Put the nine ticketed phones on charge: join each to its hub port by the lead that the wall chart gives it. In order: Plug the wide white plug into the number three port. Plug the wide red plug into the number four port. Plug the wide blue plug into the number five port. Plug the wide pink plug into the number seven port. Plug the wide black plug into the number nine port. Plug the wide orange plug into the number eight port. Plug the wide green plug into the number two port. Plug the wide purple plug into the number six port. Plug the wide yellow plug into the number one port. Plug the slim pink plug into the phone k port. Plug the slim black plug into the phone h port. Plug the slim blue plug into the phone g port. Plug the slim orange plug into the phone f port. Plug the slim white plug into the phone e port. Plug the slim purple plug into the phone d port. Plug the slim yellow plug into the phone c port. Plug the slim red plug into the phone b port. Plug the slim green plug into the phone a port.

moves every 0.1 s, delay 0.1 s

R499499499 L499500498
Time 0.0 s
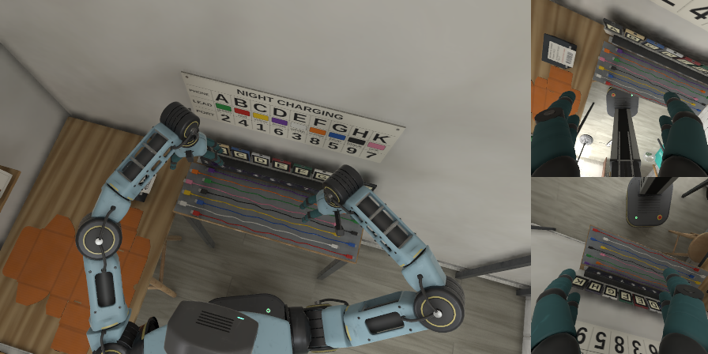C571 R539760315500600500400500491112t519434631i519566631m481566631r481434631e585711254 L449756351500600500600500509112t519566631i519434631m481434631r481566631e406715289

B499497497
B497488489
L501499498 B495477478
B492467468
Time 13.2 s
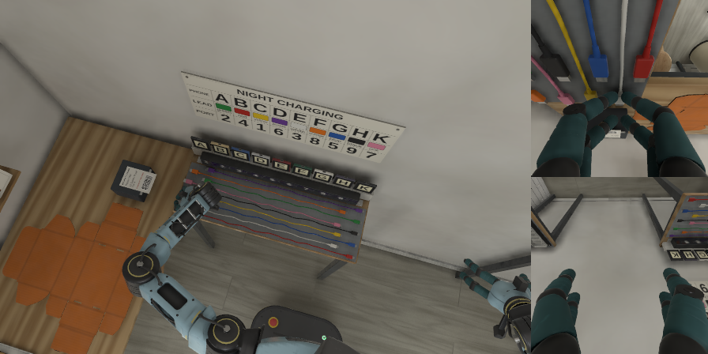C571 R636749271516582555404500527112t519434631i519566631m481566631r481434631e655758194 L422837343447583515473500404003t519510631i519491631m481491631r481510631e418762272

L472500507
L478500505
L485499503
L492499501
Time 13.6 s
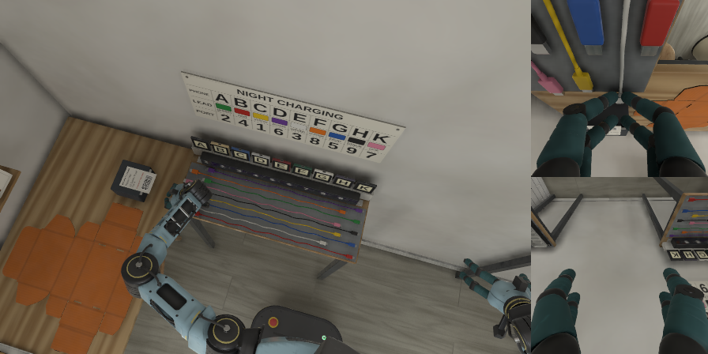C571 R636749271516582555404500527112t519434631i519566631m481566631r481434631e655758194 L414837346445582516473500404003t519510631i519491631m481491631r481510631e418762272

Lt500506500i500494500m500494500r500506500
Lt500512500i500488500m500488500r500512500
hold
hold
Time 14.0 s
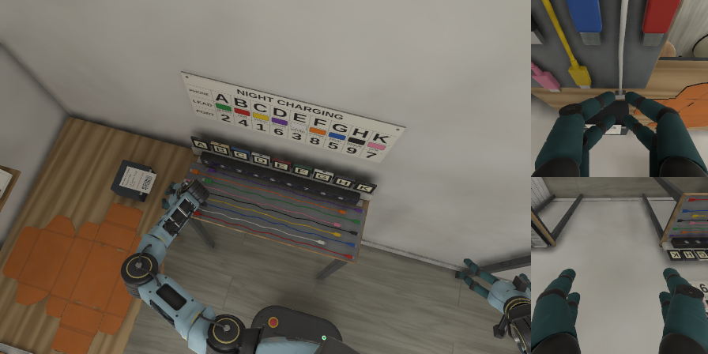C571 R636749271516582555404500527112t519434631i519566631m481566631r481434631e655758194 L413837346445582516473500404017t519517631i519484631m481484631r481516631e418762272

hold
hold
hold
hold
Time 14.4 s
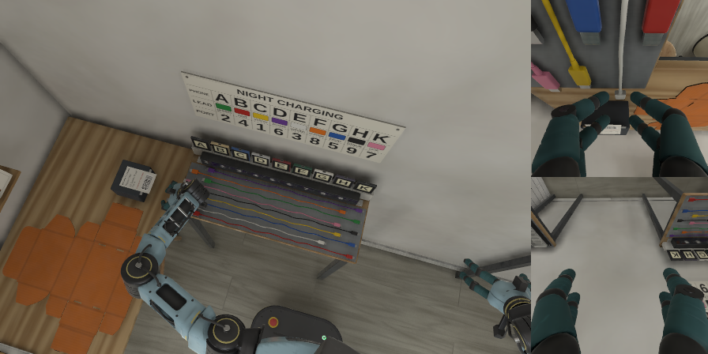C571 R636749271516582555404500527112t519434631i519566631m481566631r481434631e655758194 L413837346445582516473500404027t519522631i519479631m481479631r481521631e418762272

hold
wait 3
L499501499501500503500
L498502500502500506500
L497504500502500509500
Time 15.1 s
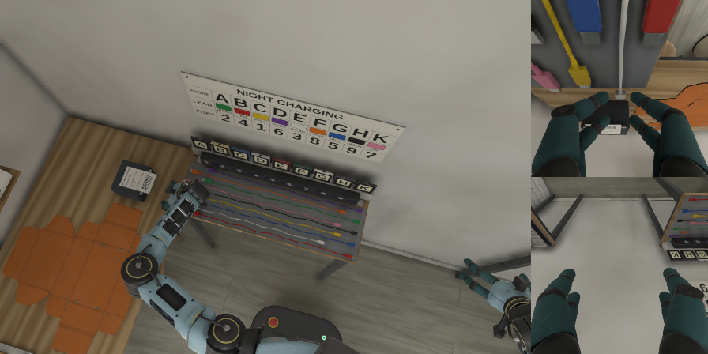C571 R636749271516582555404500527112t519434631i519566631m481566631r481434631e655758194 L413837346445582516473500404027t519522631i519479631m481479631r481521631e418762272

L496506500503500511500
L497505499503500510500
L497504499502500508500
hold
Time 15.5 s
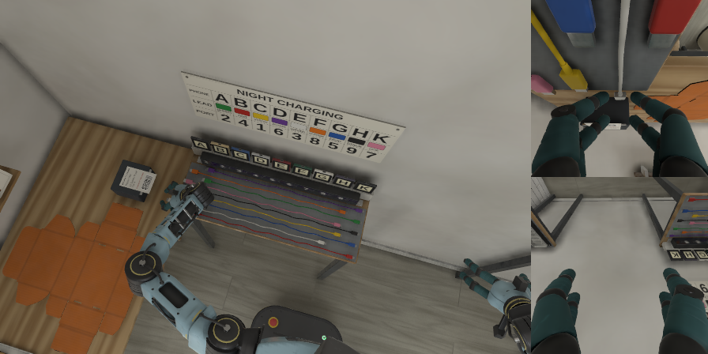C571 R636749271516582555404500527112t519434631i519566631m481566631r481434631e655758194 L412839346438576518473500404027t519522631i519479631m481479631r481521631e419764273

hold
hold
hold
Lt500495500i500505500m500505500r500495500
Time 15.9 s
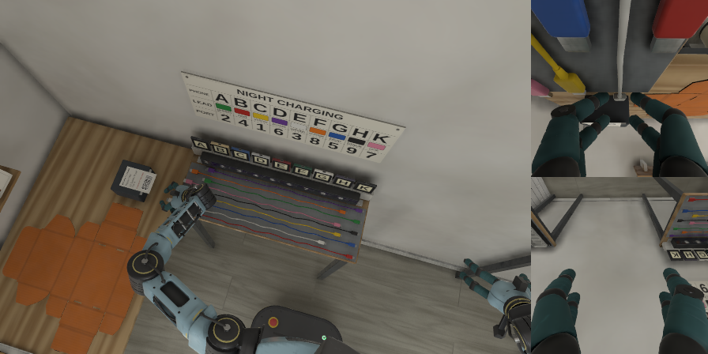C571 R636749271516582555404500527112t519434631i519566631m481566631r481434631e655758194 L411840346434572519473500404027t519522631i519479631m481479631r481521631e420765274

hold
Lt500495500i500505500m500505500r500495500
Lt500495500i500505500m500505500r500495500
Lt500495500i500505500m500505500r500495500
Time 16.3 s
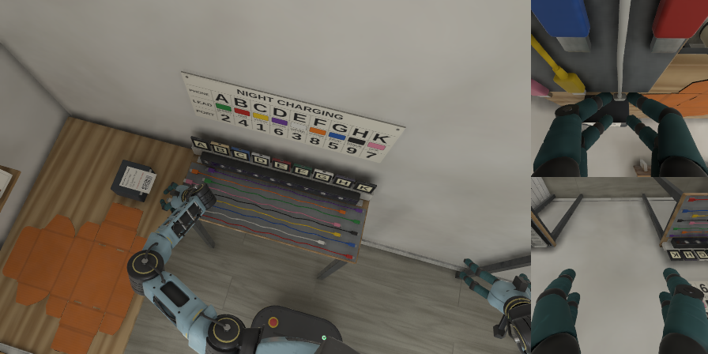C571 R636749271516582555404500527112t519434631i519566631m481566631r481434631e655758194 L411840346434572519473500404017t519517631i519483631m481483631r481517631e420765274

Lt500495500i500505500m500505500r500495500
Lt500501500i500500499m500505500r500495500
Lt500501500m500505500r500495500
Li500500499m500505500r500495500
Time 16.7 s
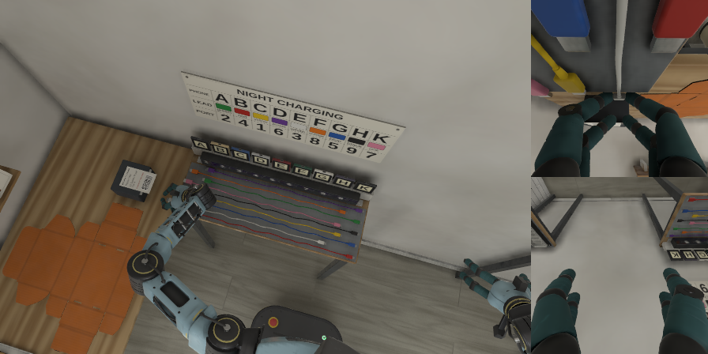C571 R636749271516582555404500527112t519434631i519566631m481566631r481434631e655758194 L411839346434572519473500404013t519514632i519485632m481488631r481512631e420765274

Lm500505500r500495500
Lm500505500r500495500
Lt500493498i500508498m500507497r500493497
Lt500484493i500522490m500520488r500480488
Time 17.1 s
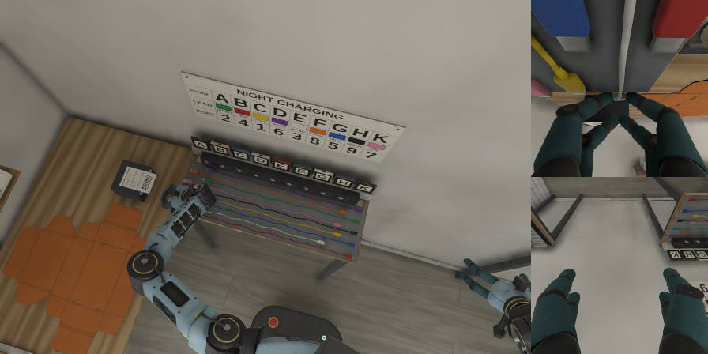C571 R636749271516582555404500527112t519434631i519566631m481566631r481434631e655758194 L411840346434572519473500404015t519515632i519484631m481493632r481507631e420765274

Lt500476487i500533480m500531477r500469477
Lt500476486i500535477m500533475r500468475
Lt500477488i500535478m500532476r500468476
hold
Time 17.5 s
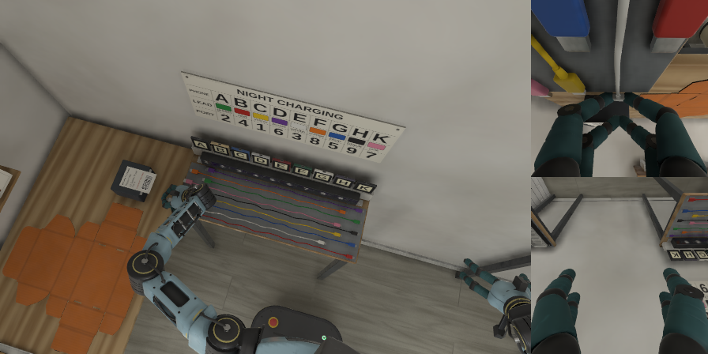C571 R636749271516582555404500527112t519434631i519566631m481566631r481434631e655758194 L411840346434572519473500404009t519511630i519486630m481495630r481505630e420765274

Lt500478489
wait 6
L500495499
L500490499
L500480499500501500500
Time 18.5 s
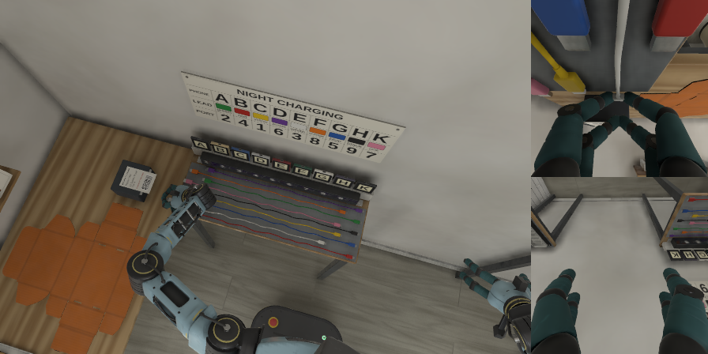C571 R636749271516582555404500527112t519434631i519566631m481566631r481434631e655758194 L411839346434572519473500404009t519511630i519486630m481495630r481505630e420764274

L500471499501503500500
L501460499501507501500
L501452499501511501500
L501445499501516501500
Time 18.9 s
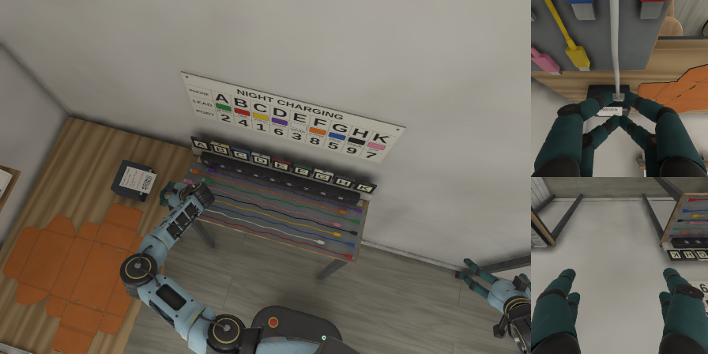C571 R636749271516582555404500527112t519434631i519566631m481566631r481434631e655758194 L411831346434572521470500405009t519511630i519486630m481495630r481505630e417761271

L501441499501519502500i500535477
L502439498501522502500
L503439499501523502500
L504438498501524502500
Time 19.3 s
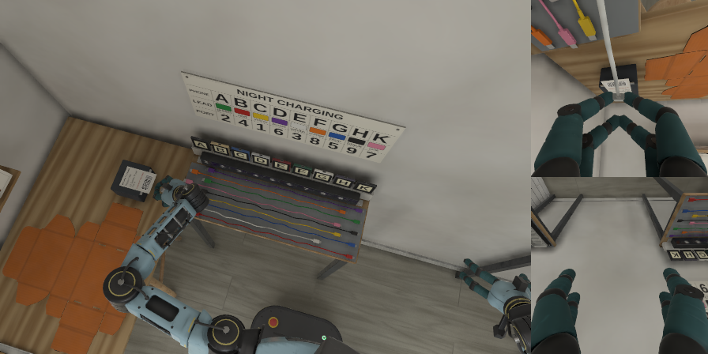C571 R636749271516582555404500527112t519434631i519566631m481566631r481434631e655758194 L412811347439571536449501414009t519511630i519486630m481495630r481505630e411754262

L505438499501524502500
L506438498502525502500e490485466
L507437499502525502500e492489467
L508436499503525502500
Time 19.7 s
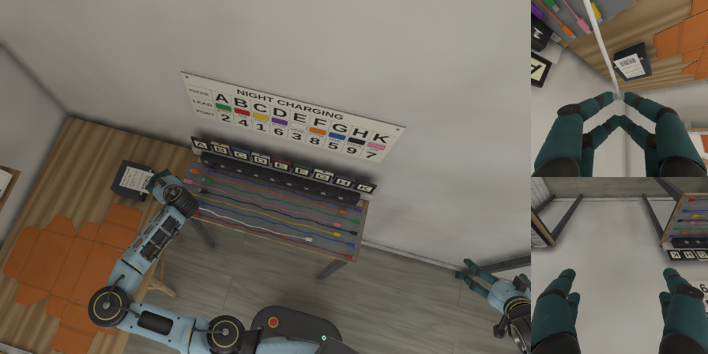C571 R636749271516582555404500527112t519434631i519566631m481566631r481434631e655758194 L413794347448569550431501428009t519511630i519486630m481495630r481505630e407747251

L510435499503525502500
L511434500503524501500
L513433500503524501500
L514432501504525501500
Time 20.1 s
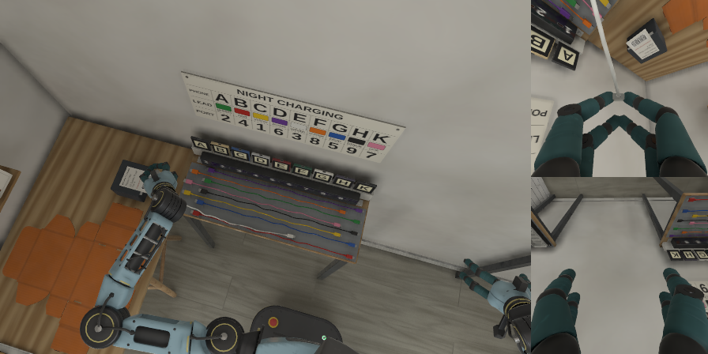C571 R636749271516582555404500527112t519434631i519566631m481566631r481434631e655758194 L417771347465567565412501452009t519511630i519486630m481495630r481505630e405744243

L515432501505525501500
L516431501505525501500
L517431500504524500500
L518431500504525500500t500479489i500536476
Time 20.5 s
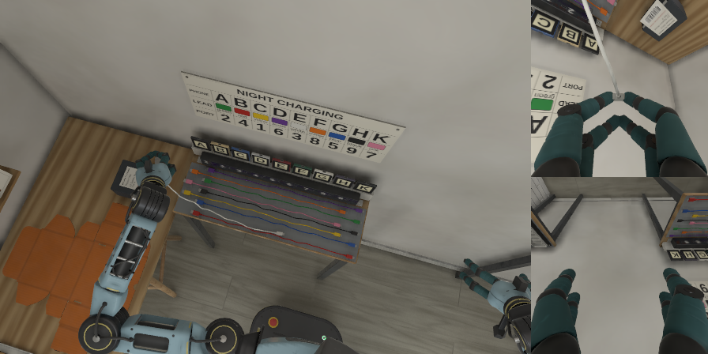C571 R636749271516582555404500527112t519434631i519566631m481566631r481434631e655758194 L423750348483564575403502477009t519511630i519486630m481495630r481505630e405744241

L520432500504525500500
L522432499505525501500
L524432498505524501500
L526434493503521501500
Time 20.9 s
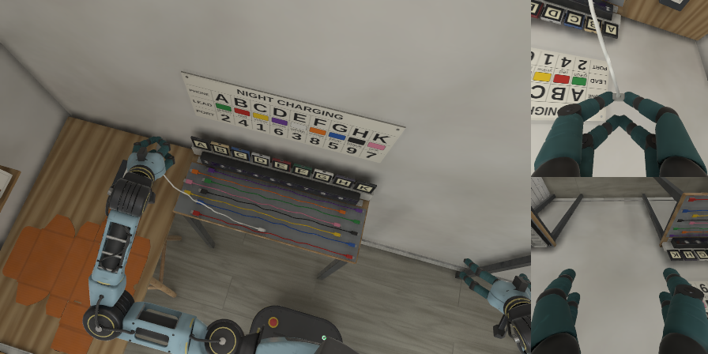C571 R636749271516582555404500527112t519434631i519566631m481566631r481434631e655758194 L429728349504561579400502504009t519512630i519486630m481495630r481505630e407744249

L529437488502518501500e522488551
L531443482499514501500
L532450476496510502500
L533461469493506503500
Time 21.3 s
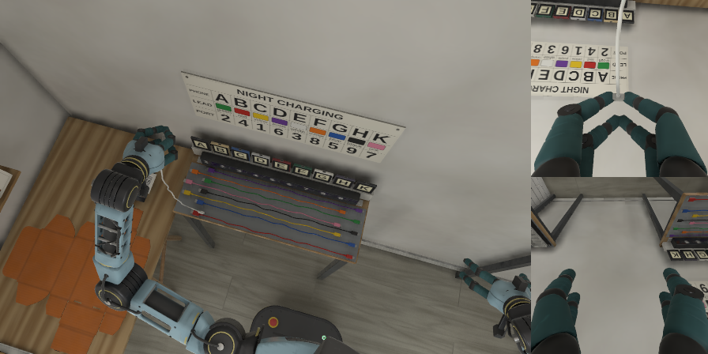C571 R636749271516582555404500527112t519434631i519566631m481566631r481434631e655758194 L438708345520560578403501524009t519512630i519486630m481495630r481505630e412742264

L533471465490503503500e522473524
L532483463487501504500e515470510
L531493464486499504500e506469495
L529506467485499504500e499474485
